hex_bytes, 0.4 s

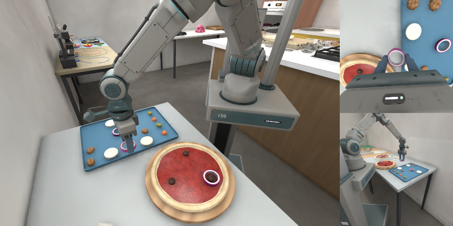R -149 398 401, -1 100 1, -50 -1 87, 50. Base. Camera 1285, 0 56 83, 100 1 0

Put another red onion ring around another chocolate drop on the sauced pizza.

6063F67F88158057FD8C4800800800
